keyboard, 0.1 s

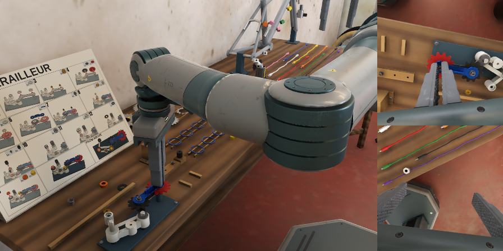R 606 314 1490, 0 100 0, 93 0 37, 128. L -69 475 655, 0 100 0, -25 0 -97, 7. Base. Camera 1323, 0 46 89, 100 0 0

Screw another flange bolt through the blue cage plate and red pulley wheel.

L> r1 e6 x7
